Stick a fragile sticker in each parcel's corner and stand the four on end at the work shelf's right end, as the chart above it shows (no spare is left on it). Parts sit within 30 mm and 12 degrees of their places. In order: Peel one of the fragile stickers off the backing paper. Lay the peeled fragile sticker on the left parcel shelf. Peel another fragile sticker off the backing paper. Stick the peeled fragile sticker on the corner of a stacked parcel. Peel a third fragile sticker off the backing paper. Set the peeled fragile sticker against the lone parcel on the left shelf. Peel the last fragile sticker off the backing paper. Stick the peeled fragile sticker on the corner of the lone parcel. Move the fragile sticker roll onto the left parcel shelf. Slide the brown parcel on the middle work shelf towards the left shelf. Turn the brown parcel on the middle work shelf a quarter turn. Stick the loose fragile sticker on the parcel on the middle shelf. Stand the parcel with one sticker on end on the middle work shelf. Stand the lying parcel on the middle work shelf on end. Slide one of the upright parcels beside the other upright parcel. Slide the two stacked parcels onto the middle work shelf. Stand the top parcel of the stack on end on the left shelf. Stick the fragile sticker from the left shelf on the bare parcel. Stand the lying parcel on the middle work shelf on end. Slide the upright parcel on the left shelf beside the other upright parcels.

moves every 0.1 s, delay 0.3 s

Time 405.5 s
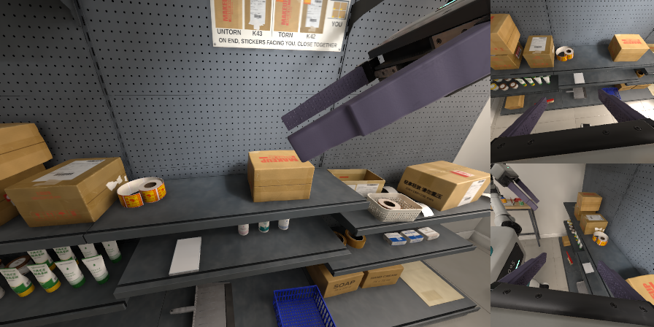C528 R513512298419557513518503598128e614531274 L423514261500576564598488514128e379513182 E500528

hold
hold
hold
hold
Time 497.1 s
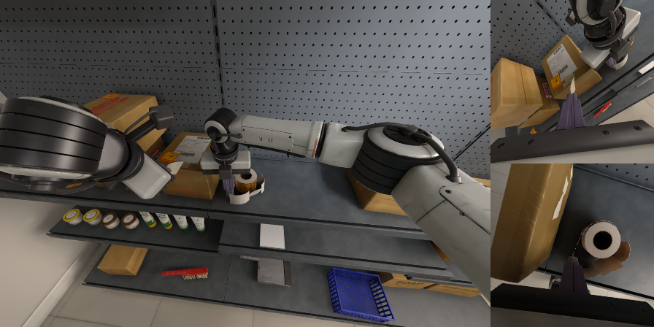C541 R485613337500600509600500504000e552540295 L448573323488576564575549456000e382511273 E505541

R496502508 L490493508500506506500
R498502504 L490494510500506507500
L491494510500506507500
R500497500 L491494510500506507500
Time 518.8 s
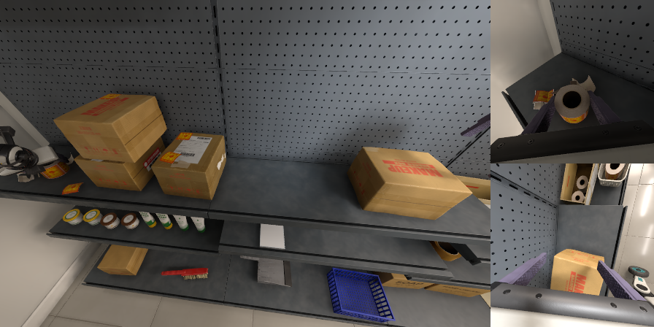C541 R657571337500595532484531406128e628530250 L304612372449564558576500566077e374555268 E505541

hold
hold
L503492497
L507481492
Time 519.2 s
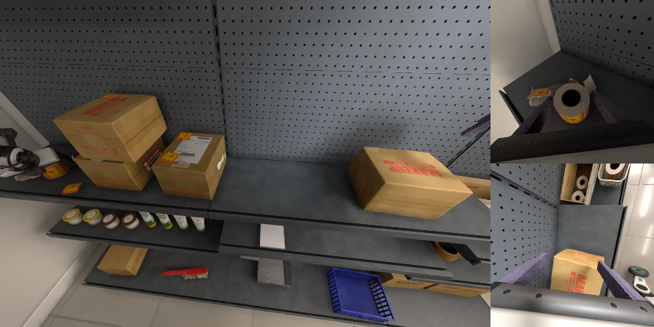C541 R658571337500595532484531406128e628530250 L304613372450564558576500565098e374556269 E505541

L510472486
L512468485
L512469486
L511472488
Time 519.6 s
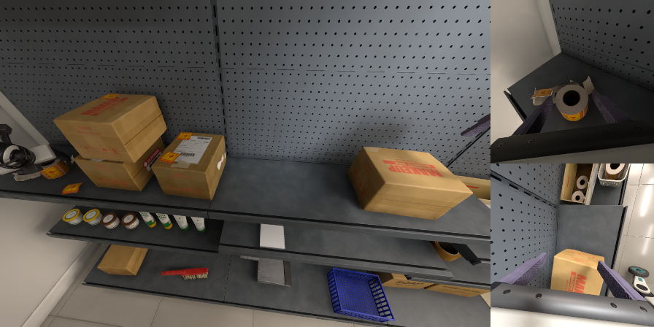C541 R658571337500595532484531406128e628530250 L306608370450564558576500565098e371554264 E505541

L508479491
L504490496
hold
hold
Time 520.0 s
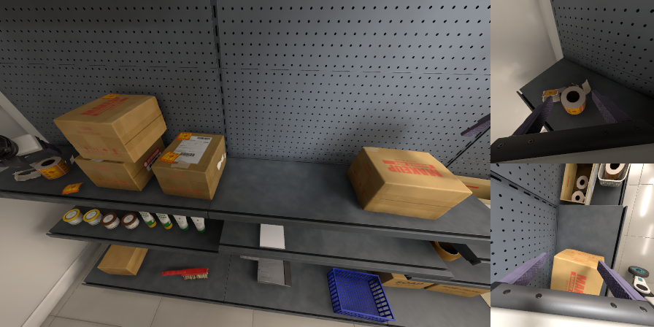C541 R657571337500595532484531406128e628530250 L311595364450564558576500565098e365547253 E505541

hold
R500517500 L512490492500505500460
R500535500 L526481483499510499460
R501542498 L534474476498513499460
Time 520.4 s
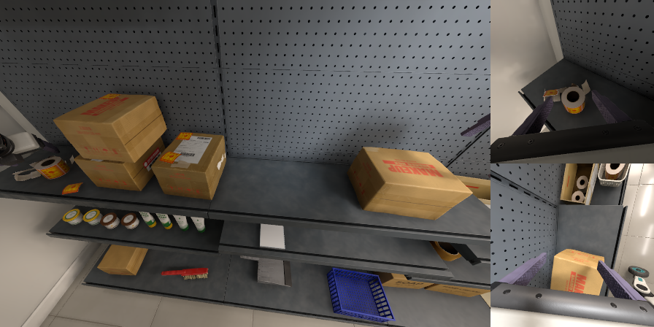C541 R658571337500595532484531406128e628530250 L311593363450564558576500565098e365546252 E505541

R500543499 L538473475497515499500
R498543500 L540473475497516498460
R497541501 L542473475497516498460
R494533501 L545476476497515498460
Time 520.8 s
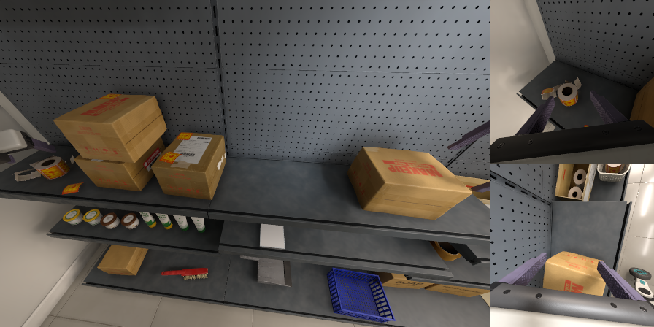C541 R657585337500595532484531406128e630534247 L323585356460566564585501553079e361541241 E505541

R490523502 L547480480498514499460e501493475
R482511504500499500500 L550485483498512499460
R475503506500498500500 L553489487498510499468
R468500508500496500500 L554494490498509499500
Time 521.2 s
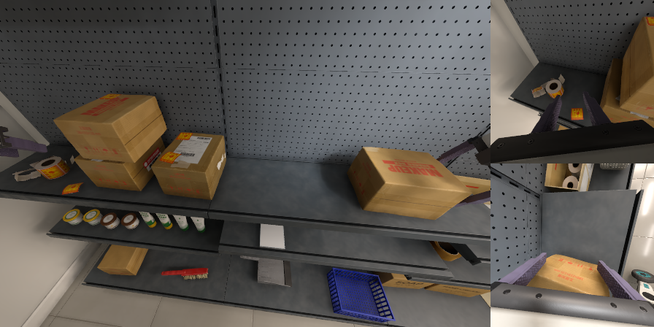C541 R655601337500595532484531406128e631540245 L341574345476569569594501533043e361533225 E505541

R463499510500495501500 L555497493498508499500
R461499510500495501500 L555498494498507499500
R462499509500495500500 L555499495498507499500
R462500507500496500500e498497506 L554498495498508499500
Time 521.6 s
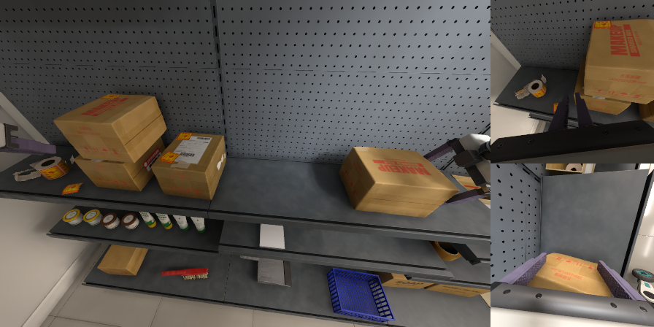C541 R644603340500595532488531406128e631541244 L364569340486570570598501519005e361532219 E505541

R461500506499497501500e497496507 L554498495498507499500e498507517
R461500505499497501500 L554499494499507499500e499512523
R462500504500497501500 L554498494499507500500
R462499503 L554497495499507500500
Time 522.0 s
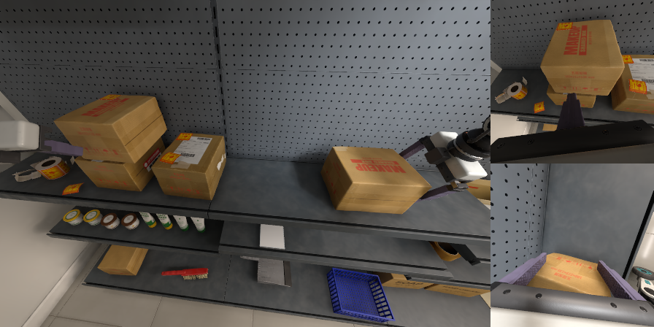C541 R628604343498595532493532405128e630541246 L388569337494572569600501508000e361533223 E505541

R463500503500498501500 L554500494498506500500
R462500503 L553501495498506499500
R462500502 L553501495499505499500
R463500501 L553503494499504500500
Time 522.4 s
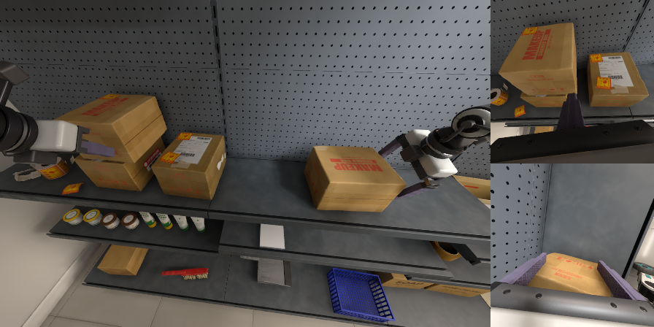C541 R611603345497595532496531405128e629540249 L413568335501573568600501498000e361537235 E505541

R462500500 L554504494498504500500
R462500500500501500500 L554505495498503500500
R463500500 L553506495499502500500
R463500500500501501500 L553506495499503500500
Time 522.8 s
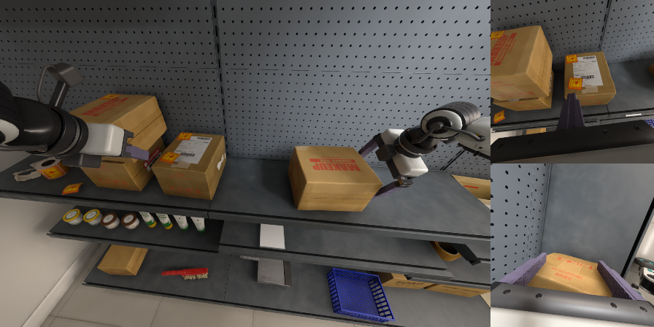C541 R595603345496595531497531405128e627540254 L436569332505575566600500491000e366543257 E505541

R463500500500502501500e489495517 L553506495499503500500e542499544
R465500500500503501500 L553506494499502500500e543487539
R468499500500502500500 L553506494498503500500e541475532
R472500500500502500500 L553506494e542472527
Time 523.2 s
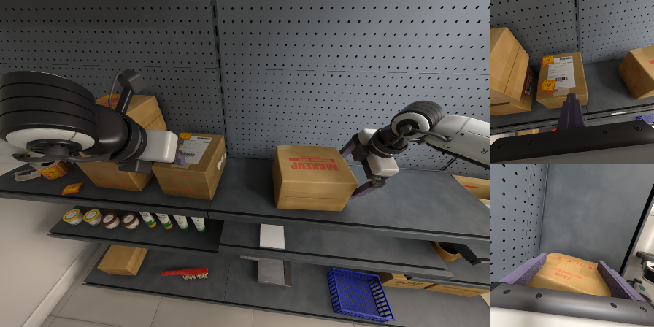C541 R579603345497595532495531405128e623540260 L460571330508576564599500488000e382547281 E505541

R475499500500502501500 L553506494499503499500e545478522
R483499499 L553507494499503499500e548480518
R492495499500501500500 L551505495498503500500e548486515
R502481500 L544503495e543492511
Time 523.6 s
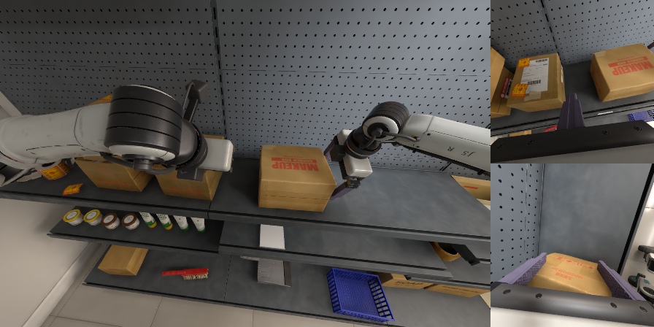C541 R566604345499595532491531405128e618539268 L483574327509577563599501485000e402539296 E505541

R508469499 L535505496499502499500
R508457500 L520502498
R505452500
R502455500
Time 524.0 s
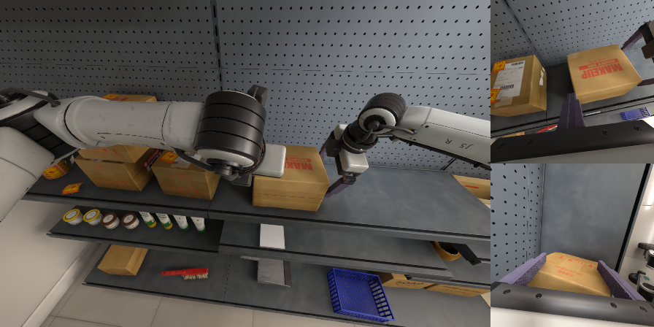C541 R563598345499595532490532406128e616537270 L504576325511579561598501482000e423532303 E505541

R501464500
R501481500
R501494500
R500500500
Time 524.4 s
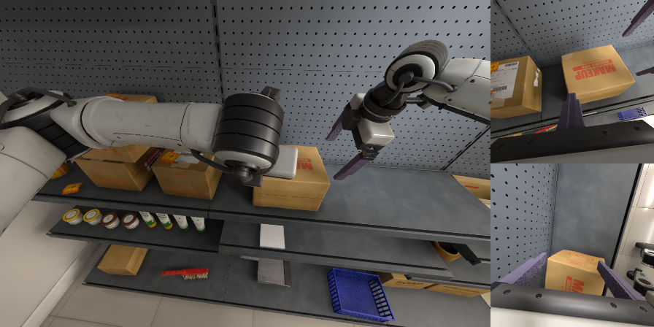C541 R565578345498595532490531406128e616530269 L507576325512579561598500481000e428532304 E505541

hold
R499501501500499500460 L500501500
R499501504501492498460 L501502500
R498501508502486495460 L503504500
R497500510503483494460 L504505500
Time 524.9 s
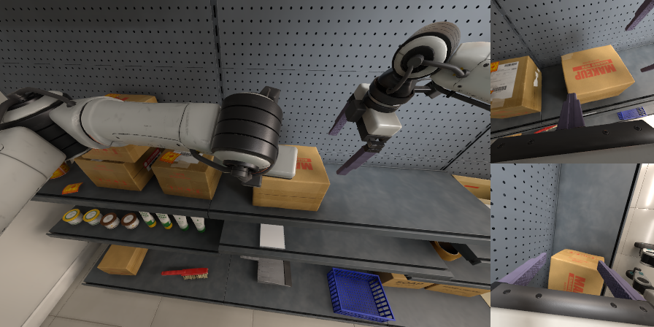C541 R566575345499595532490531406128e615528269 L507576325512579560598500481000e427532304 E505541

R496500511503483494460 L503505500
R497501511503483494460 L503505499
R497501510503482494460 L503505499
R497500510503482494460e497498503 L503505500
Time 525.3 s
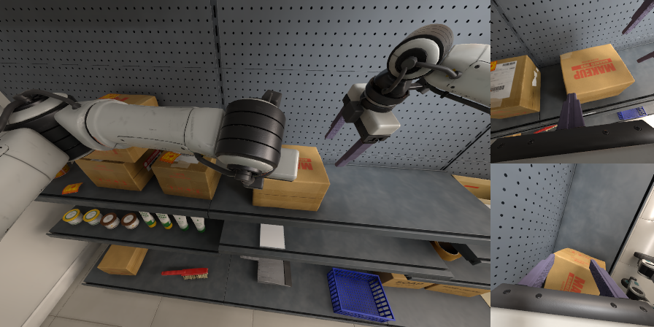C541 R564575348498594534509534406088e614528270 L508578325512579560598500481000e428533304 E505541

R497500510503483494460e497498503 L503505499
R496500510503483494460e497500503 L503505499
R496501510503483494500e497500503 L503505500
R496500511503483494500 L503505500
